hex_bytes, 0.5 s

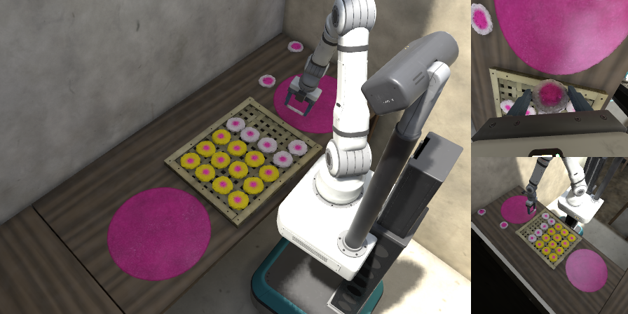R 241 1244 1163, -19 98 5, 85 19 -50, 74. Base. Camera 1360, 0 80 60, 100 -1 0

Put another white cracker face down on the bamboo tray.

61B7948756EC3C36BE58F800800800
